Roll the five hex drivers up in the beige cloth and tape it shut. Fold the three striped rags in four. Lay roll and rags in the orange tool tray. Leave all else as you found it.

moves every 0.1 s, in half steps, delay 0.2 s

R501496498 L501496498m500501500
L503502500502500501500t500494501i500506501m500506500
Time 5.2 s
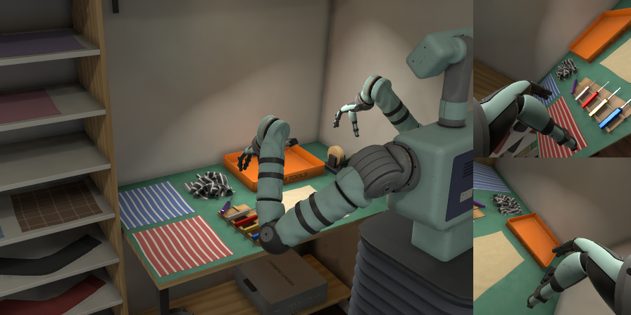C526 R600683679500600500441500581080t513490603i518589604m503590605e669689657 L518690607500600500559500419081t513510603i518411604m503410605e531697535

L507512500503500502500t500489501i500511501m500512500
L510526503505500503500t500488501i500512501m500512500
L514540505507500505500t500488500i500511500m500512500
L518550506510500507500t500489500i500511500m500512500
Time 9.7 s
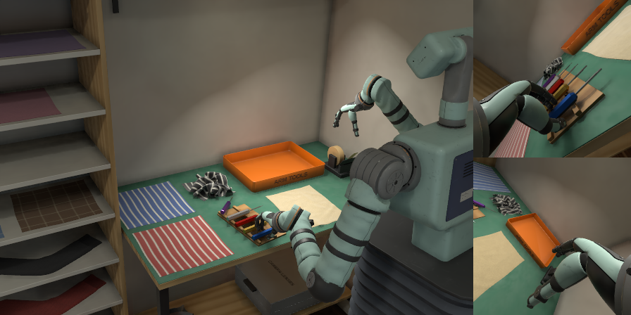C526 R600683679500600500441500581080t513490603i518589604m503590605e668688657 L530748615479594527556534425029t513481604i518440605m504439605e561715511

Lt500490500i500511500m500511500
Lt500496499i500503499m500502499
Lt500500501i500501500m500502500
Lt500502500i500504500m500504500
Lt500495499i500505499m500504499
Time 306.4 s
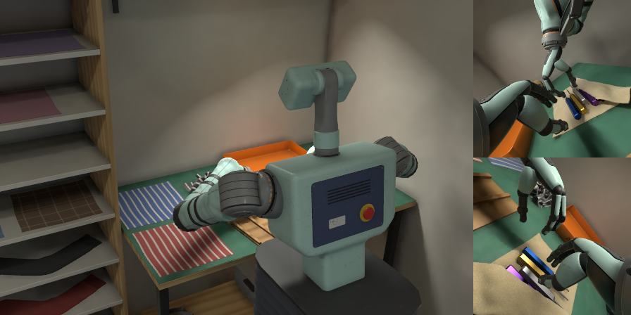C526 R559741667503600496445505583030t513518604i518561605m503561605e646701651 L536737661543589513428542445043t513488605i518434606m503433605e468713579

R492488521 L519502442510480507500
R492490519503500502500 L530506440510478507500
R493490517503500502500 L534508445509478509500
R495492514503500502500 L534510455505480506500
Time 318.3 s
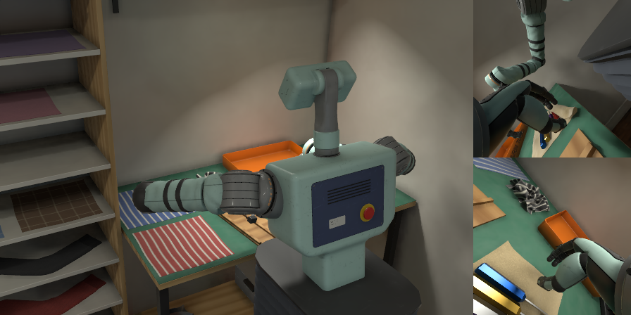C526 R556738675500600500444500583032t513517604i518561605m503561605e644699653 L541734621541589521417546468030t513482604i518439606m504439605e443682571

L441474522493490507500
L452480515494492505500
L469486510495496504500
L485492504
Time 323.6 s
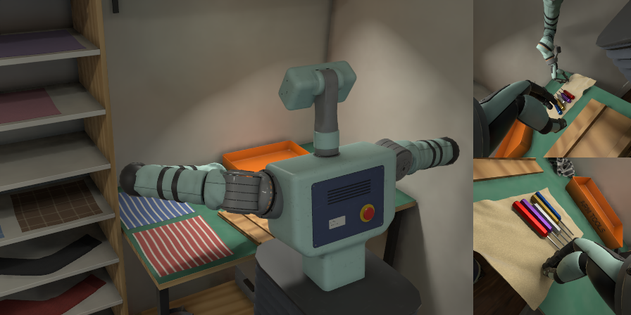C526 R592750649515597480443525578000t512535603i519542605m503541605e671682637 L524728628533593517418537457030t513482604i518439606m504439605e438674565

hold
R496490502
R489482505500500497500t500499500i500502500m500503500
R481472509t500490501i501511502m500510501
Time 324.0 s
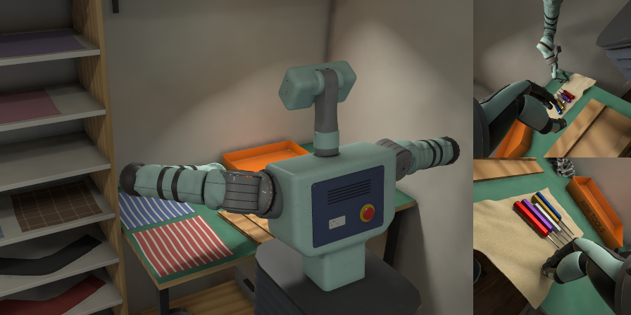C526 R592750649515597480443525578000t512535603i518542605m504541605e671682637 L524728628533593517418537457030t513482604i518439606m504439605e438674565

R471468514498500499500t500483501i501515501m500521502
R457472519498500499500t500483501i500517500m500514500
R444478524497498498500t501489500i499512499m500511499
R433486529495498497500t501496500i499506499
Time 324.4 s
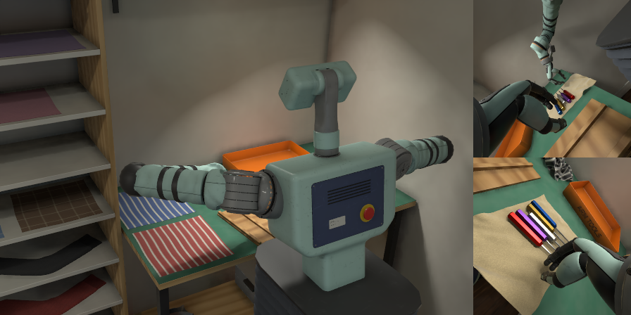C526 R587745652516596479443527578018t512524604i519553606m503555607e668682641 L524728628533593517418537457030t513482604i518439606m504439605e438674565

R425492530495498497500
R423494529495498497500m500501500
R426494528497498498500
R437498524497498498500
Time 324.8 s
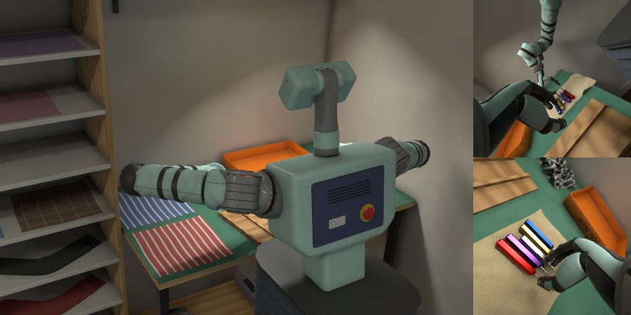C526 R570742659520595474443532575032t512517604i518561605m503562605e650693653 L524728628533593517418537457030t513482604i518439606m504439605e438674565

R450506516498498499500
R467512511 L502496497
R484516506
R494518501
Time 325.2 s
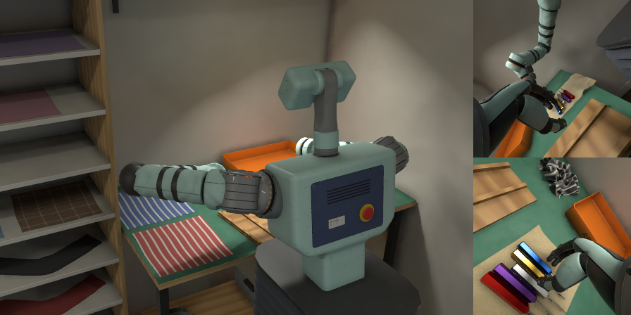C526 R558744664522594473443535574032t512517604i518561605m503562605e637697657 L524728628533593517418537457030t513482604i518439606m504439605e438674565

R498516499500500500500
R502510497
R505506493
R507504490
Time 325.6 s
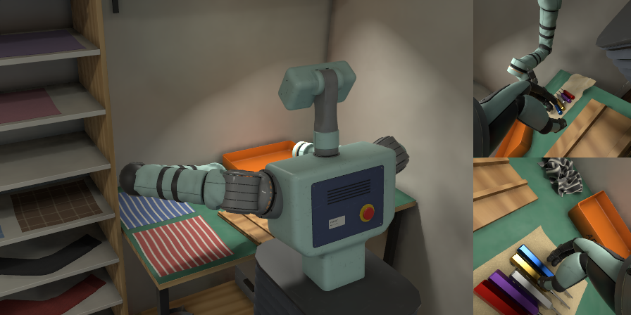C526 R557748664522594473442535574032t512517604i518561605m503562605e636699656 L524728628533593517418537457030t513482604i518439606m504439605e438674565

R508500489
R508498489
R508498489
R508496486i499500500
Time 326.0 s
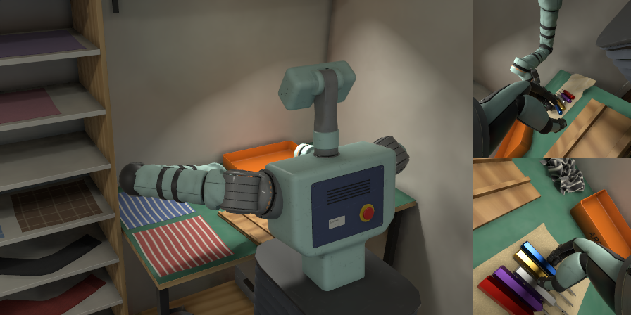C526 R559749662522594473442535574032t512517604i518562605m503562605e638700655 L524728628533593517418537457030t513482604i518439606m504439605e438674565

R506494487
R503492492
R501488496
R497484500502500501500
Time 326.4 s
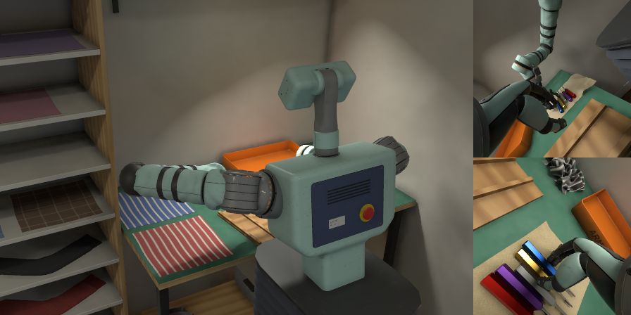C526 R560748660522594473442535574032t512517604i517562605m503562605e639699655 L524728628533593517418537457030t513482604i518439606m504439605e438674565

R495482504503500502500
R494484505510500507500
R495488504515500510500
R494492501518500516500e514520483
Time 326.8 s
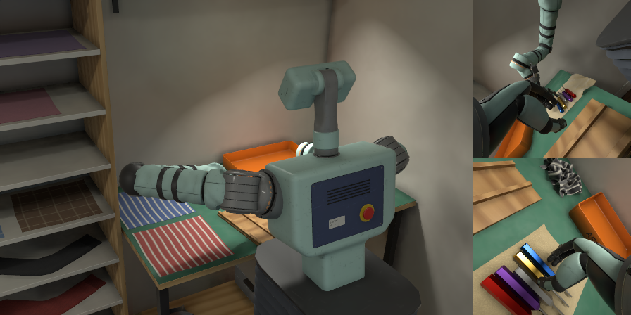C526 R559746661519595476441530575032t512517604i517562605m503562605e639698656 L524728628533593517418537457030t513482604i518439606m504439605e438674565

R494494501522500518500
R497496500522500518500
R497496500521500515500
R497496500516500512500
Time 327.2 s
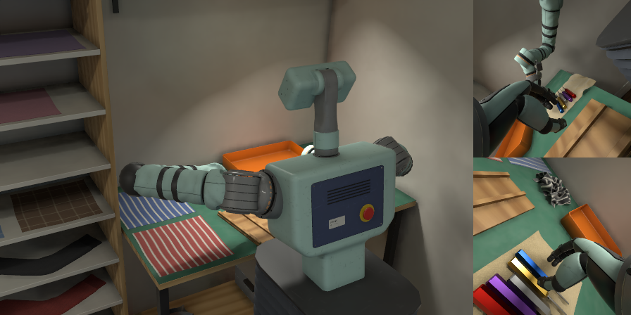C526 R557745662507599491439511578032t512517604i517562605m503562605e644702652 L524728628533593517418537457030t513482604i518439606m504439605e438674565

R498496499511500508500
hold
hold
hold
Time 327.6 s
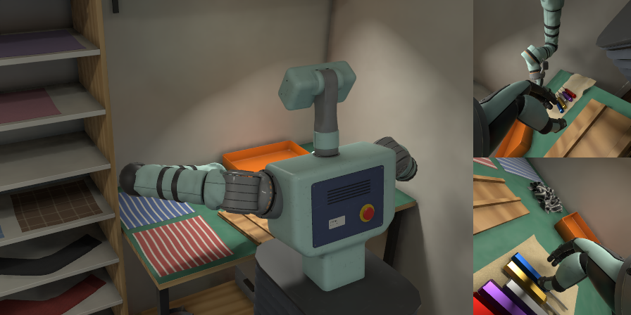C526 R557745663501600500439501579032t512517604i517562605m503562605e646704649 L524728628533593517418537457030t513482604i518439606m504439605e438674565

R499500502
R498504503500502503500
R498506506500504503500
R498508506500506500500
R499508504500504500500
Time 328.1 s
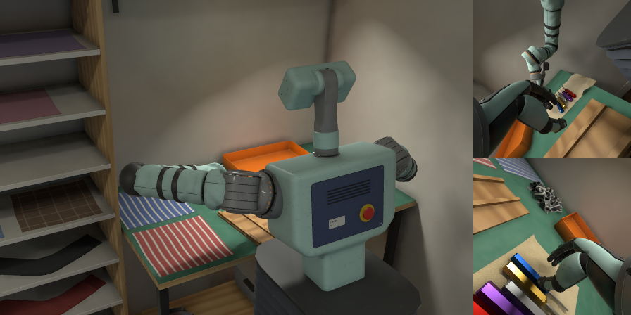C526 R556746664500600500439500580032t512517604i517562605m503562605e646705649 L524728628533593517418537457030t513482604i518439606m504439605e438674565

R499506502
R500504500
R500504500
R499502502
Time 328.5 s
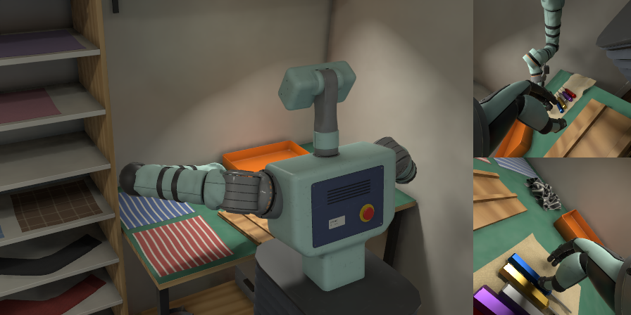C526 R556748665500600500441500581032t512517604i517562605m503562605e645706648 L524728628533593517418537457030t513482604i518439606m504439605e438674565

R499504502
R499506502
R498508503
R498510503t501502500
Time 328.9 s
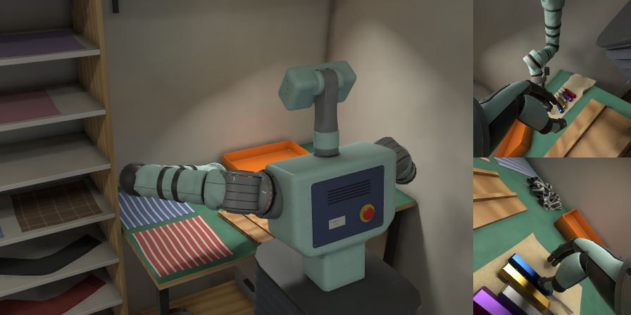C526 R556748665500600500441500581033t512516604i517562605m503562605e645706648 L524728628533593517418537457030t513482604i518439606m504439605e438674565

R499514502
R499516502t502504500
R502518501t503505500
R504518498t504507500
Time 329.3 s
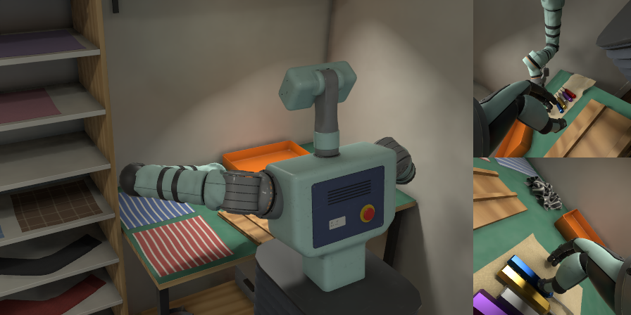C526 R555749666500600499441501581036t511513604i517562605m503562605e644706649 L524728628533593517418537457030t513482604i518439606m504439605e438674565

R505518496
R503516495t505506501
R504498491t501501501
R506492487t499498500
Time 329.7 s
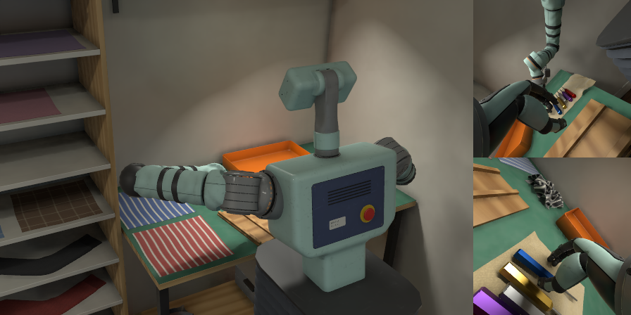C526 R556752666501600499441501581030t514519604i517562605m503562605e644708648 L524728628533593517418537457030t513482604i518439606m504439605e438674565

R507494490
R505496493
R503498495t499498500
Rt499498500
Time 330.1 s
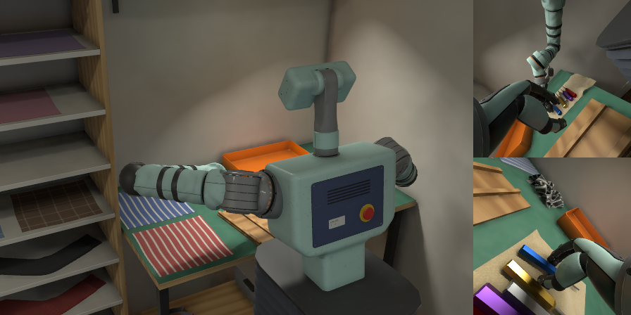C526 R557751664500600500441500581031t513518604i517562605m503562605e646708647 L524728628533593517418537457030t513482604i518439606m504439605e438674565

hold
Rt499498500
hold
hold
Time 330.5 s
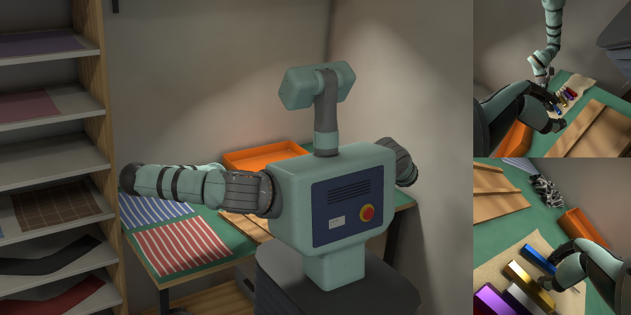C526 R557751664500600500441500581032t513517604i517562605m503562605e646708646 L524728628533593517418537457030t513482604i518439606m504439605e438674565

Rm500499500
Rt500504500i500495500m500495500
R498498499500498500500
R497498500500496500500t500504500i500495500m500495500
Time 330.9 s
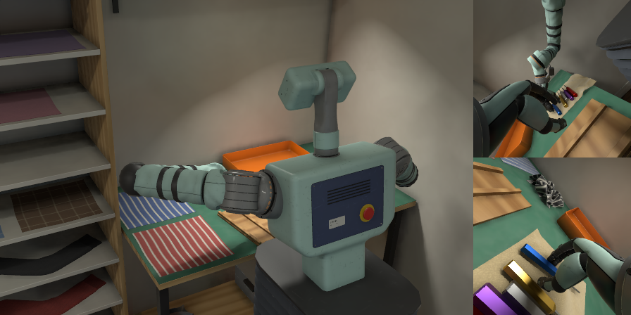C526 R557751664500600500441500581032t512517604i517561605m503561605e646708646 L524728628533593517418537457030t513482604i518439606m504439605e438674565

R499496502502494501500t500504500i500495500m500495500
R499496502502494501500i501495500m500495500
R496498502500494500500t500504500i501495500m500495500
Rt500504500i500495500m500495500
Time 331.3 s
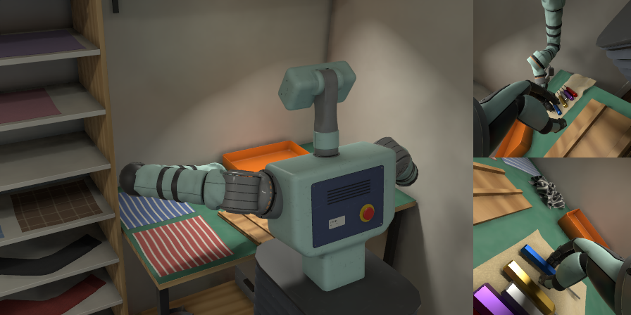C526 R557751664499600500438499579020t512522604i517555605m503555605e646707647 L524728628533593517418537457030t513482604i518439606m504439605e438674565

R498498499500498500500t500499500m500497500
R500498500500498500500t501507498i499496498m500498498
R501498498t502516495i499492496m500496497
Rt502522492i500489495m500495497
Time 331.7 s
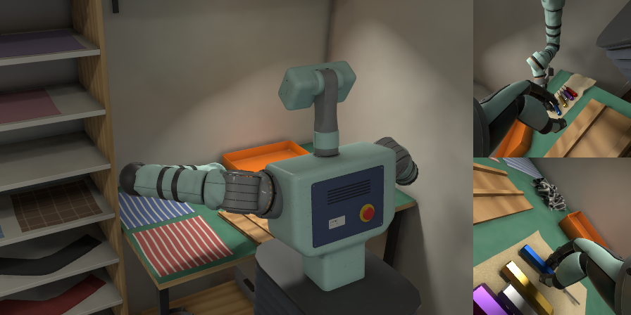C526 R556751665500600500436500577016t512522605i518551606m503551606e646706647 L524728628533593517418537457030t513482604i518439606m504439605e438674565

hold
Ri500488496m500494498
hold
Rt502519494
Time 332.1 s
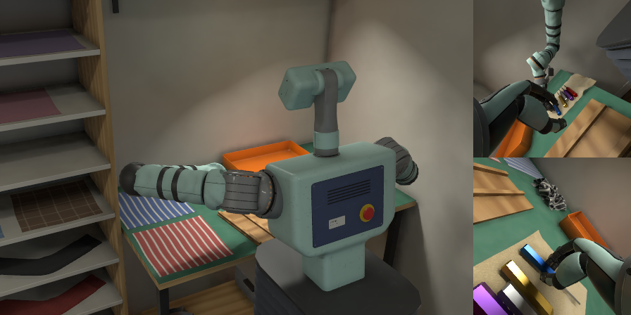C526 R556751665500600500436500577012t513525604i518550604m503550604e646706647 L524728628533593517418537457030t513482604i518439606m504439605e438674565

hold
hold
R501494498
R501490498
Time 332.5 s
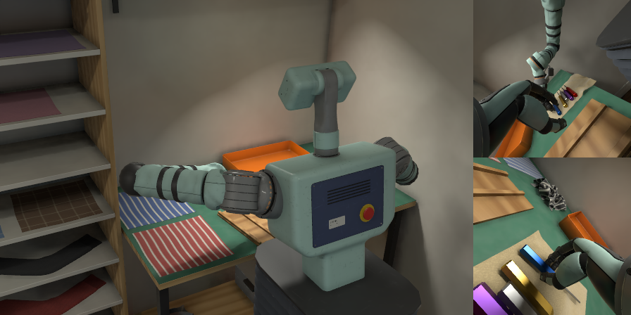C526 R556751665500600500436500577012t513525604i519549605m503550605e646706647 L524728628533593517418537457030t513482604i518439606m504439605e438674565

R501486498
R501480498
R504478498500502500500
R506478495
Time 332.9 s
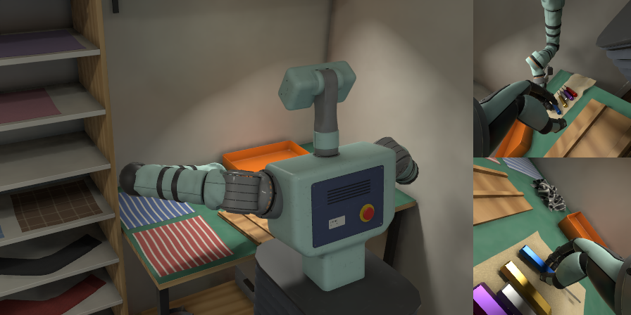C526 R556750665500600500436500577012t512525604i519549605m503550605e646705648 L524728628533593517418537457030t513482604i518439606m504439605e438674565

R511482491500502500500
R519486484500504500500
R527490480501506498500
R533494477500506500500
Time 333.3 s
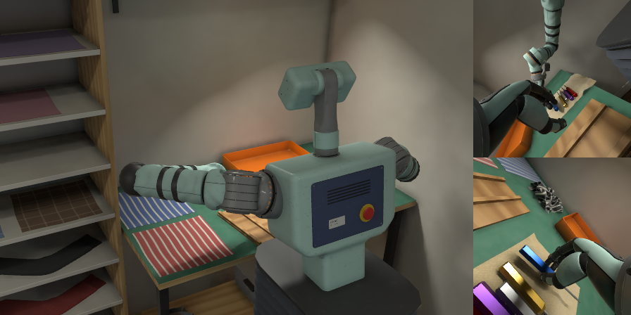C526 R558746663500600500438500578012t512525604i519549605m503550605e649703648 L524728628533593517418537457030t513482604i518439606m504439605e438674565

R536496474500506500500
R534496473498506499500
R528496474498504499500
R526498477500504500500
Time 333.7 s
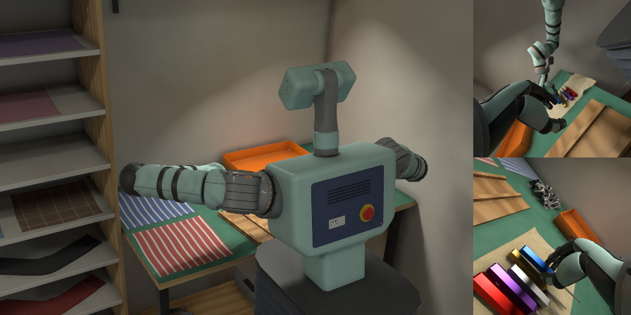C526 R565745659500600500441500581012t512525604i519549605m503550605e654702645 L524728628533593517418537457030t513482604i518439606m504439605e438674565

R519498479
R516498482501502498500
R512498486
R507498490
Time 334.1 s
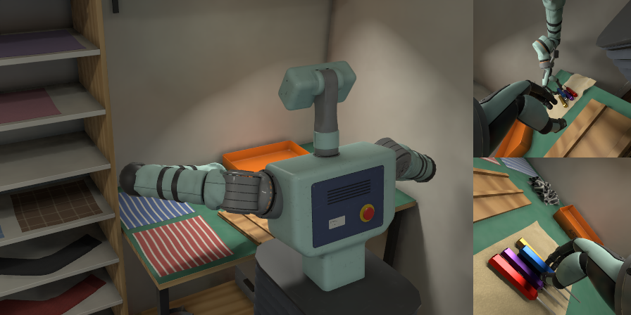C526 R570745654500600500443500582012t512525604i519549605m503550605e659701641 L524728628533593517418537457030t513482604i518439606m504439605e438674565

hold
hold
hold
R501498498498502499500
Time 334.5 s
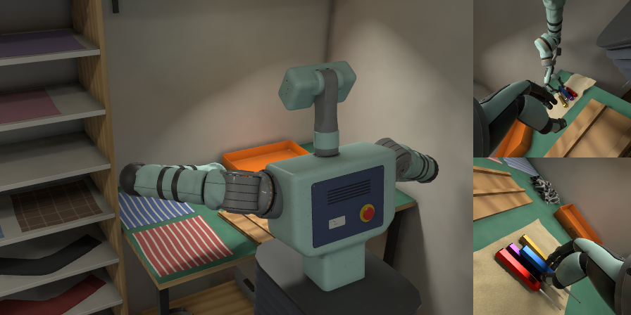C526 R572745652500600500444500583012t512525604i519549605m503550605e660700641 L524728628533593517418537457030t513482604i518439606m504439605e438674565

R501498496495504497500t502520492m501495498
R501498496492504497500
R501500496491504496500
R502500494493504495500
R501500496495504497500
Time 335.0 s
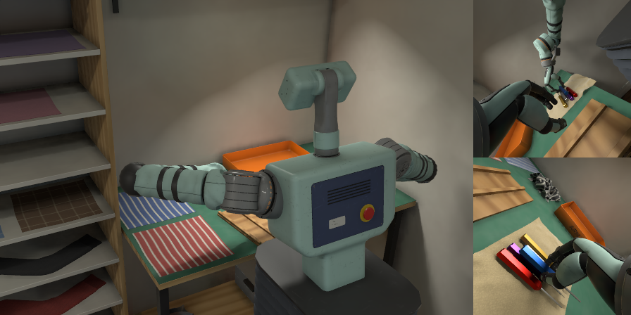C526 R572745652502600496446505584012t512525604i519549605m504550605e658701642 L524728628533593517418537457030t513482604i518439606m504439605e438674565

R501502498
R501502498
R500502497
R500500497
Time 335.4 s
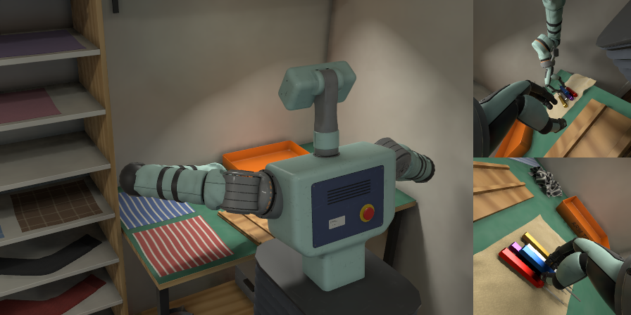C526 R572747651504600492448509585012t512525604i519549605m504550605e657701642 L524728628533593517418537457030t513482604i518439606m504439605e438674565

hold
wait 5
R500498500500502500500
hold
R498498499
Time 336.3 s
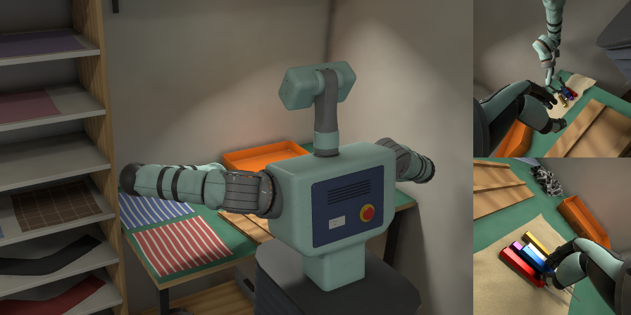C526 R572747651504600492448509585012t512525604i519549605m504550605e657702642 L524728628533593517418537457030t513482604i518439606m504439605e438674565

R498498499
hold
hold
Rt502510497i499494498m500497499
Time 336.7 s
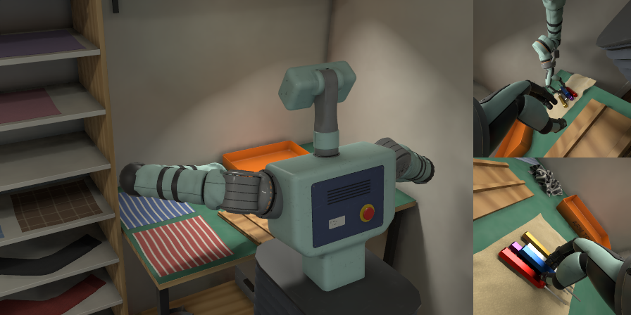C526 R572747651504600492449509585012t512526604i519549605m504550605e657702642 L524728628533593517418537457030t513482604i518439606m504439605e438674565

Rt501500500i500499500m500499500
Rt500499500i500501500m500501500
Rt500499500i500502500m500502500
Rt500499500i500502500m500503500
Rt500498500i500503500m500503500
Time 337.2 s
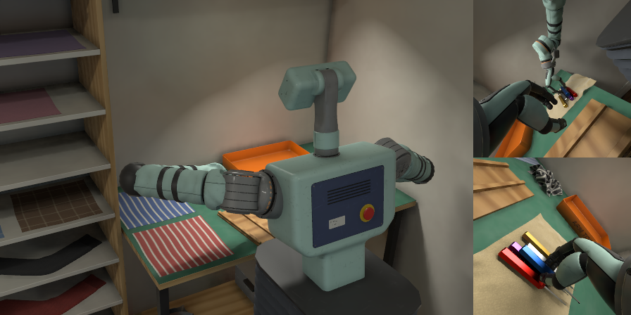C526 R572747651504600492449509585015t513523604i519551605m504551605e657702642 L524728628533593517418537457030t513482604i518439606m504439605e438674565

Rt500497500i500503500m500503500
Rt500498500i500503500m500503500
Ri500503500m500503500
Ri499503500
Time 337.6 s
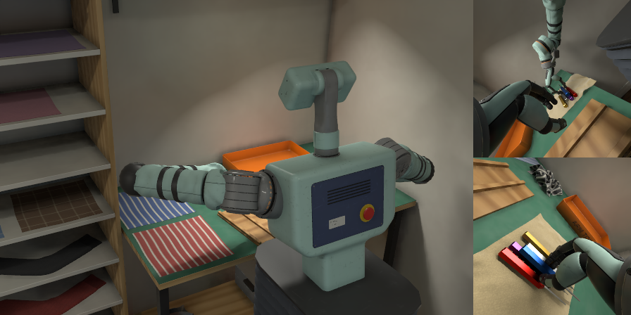C526 R572747651504600492449509585020t513522604i519553605m504554605e657702642 L524728628533593517418537457030t513482604i518439606m504439605e438674565

hold
hold
hold
hold
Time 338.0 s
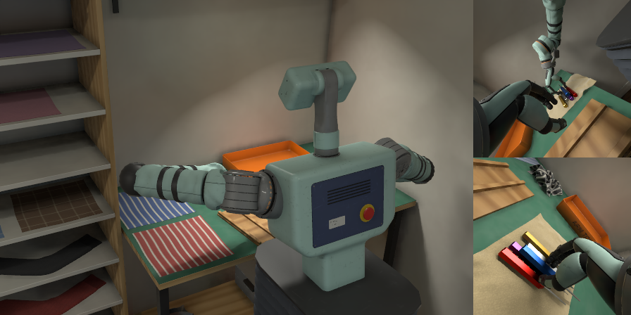C526 R572747651504600492449509585024t513521604i518557605m504557605e657702642 L524728628533593517418537457030t513482604i518439606m504439605e438674565

R501496498
R501494498
R500488497502500501500
R500482497503498502500
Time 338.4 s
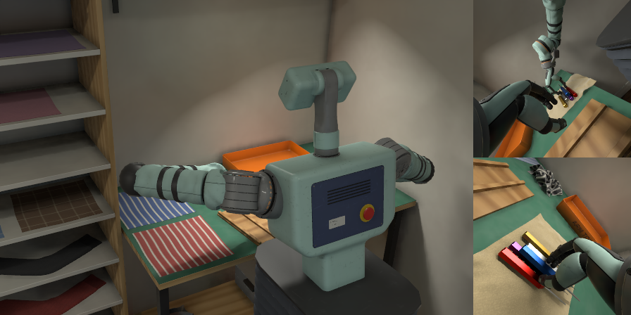C526 R572747652504600492449509585024t513521604i518557605m504557605e657702642 L524728628533593517418537457030t513482604i518439606m504439605e438674565

R497480498504496501500e499508494
R495480497503496500500e493550468
R492484497502498501500e486566461
R484488498503498502500e478546482
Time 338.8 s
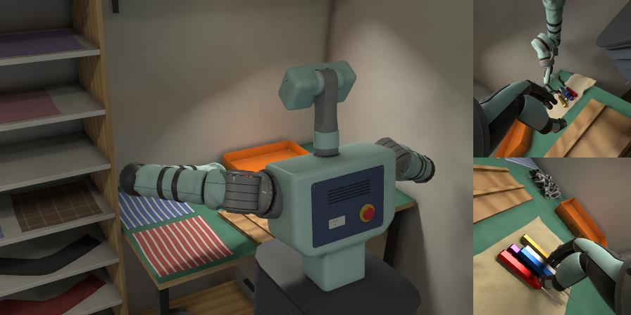C526 R571744652503600495447506584024t513521604i518557605m504557605e657706639 L524728628533593517418537457030t513482604i518439606m504439605e438674565

R471492496506498502500e466530503
R459496496
R455498495503500502500
R455498495503498502500
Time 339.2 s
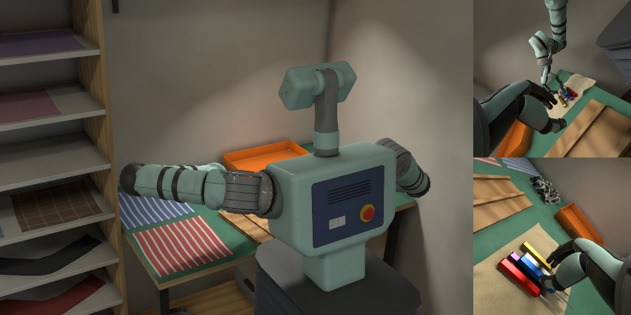C526 R567742651502600497446504584024t513521604i518557605m504557605e650714638 L524728628533593517418537457030t513482604i518439606m504439605e438674565

R457500494503498502500
R462502495503500502500
R471504496503500502500
R483508496
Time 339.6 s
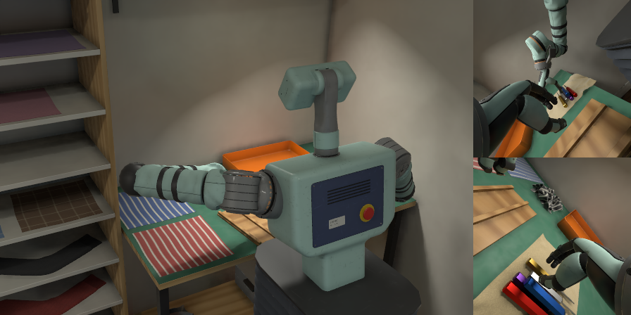C526 R557743651501600499445501583024t513521604i518557605m504557605e640720640 L524728628533593517418537457030t513482604i518439606m504439605e438674565

R493510495
R500508497
R500504497
hold
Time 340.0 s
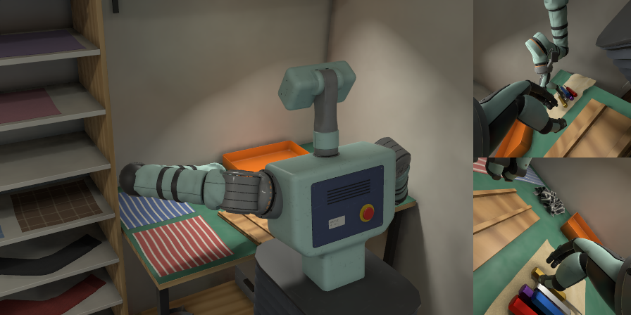C526 R553745650500600500445500583024t513521604i518557605m504557605e638721639 L524728628533593517418537457030t513482604i518439606m504439605e438674565

hold
hold
R501500498t500502500
R501504498500498500500t501508498i500496499m500498499
R501508498t500502500i500499500m500499500
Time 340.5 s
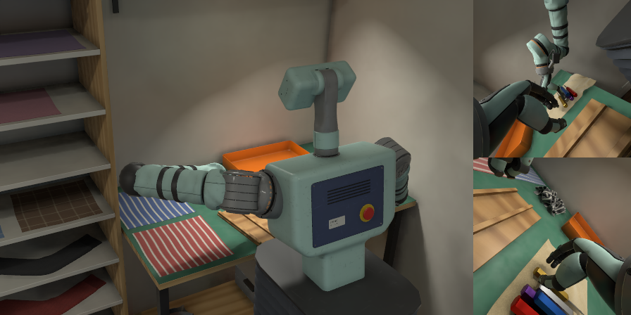C526 R553746650500600500445500583024t513521604i518557605m504557605e638721639 L524728628533593517418537457030t513482604i518439606m504439605e438674565

R501512498499498502500t501507499i500496499m500498500
R500512500t500497501i500501501m500500501
R500508500500498500500t500502500i500498500m500499500
R501508498t499496501i500502501m500501500
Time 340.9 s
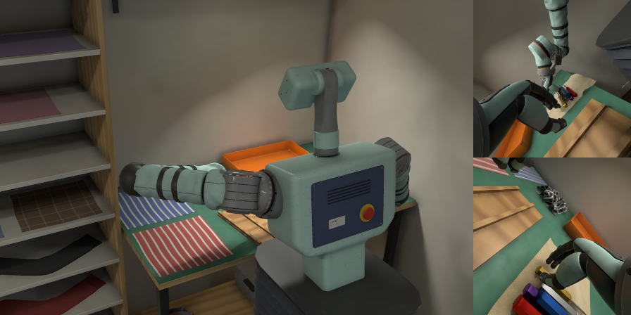C526 R553748650500600500444500583016t513526603i518554604m504556605e639721638 L524728628533593517418537457030t513482604i518439606m504439605e438674565

R501508498
R501506498
R501504498
hold
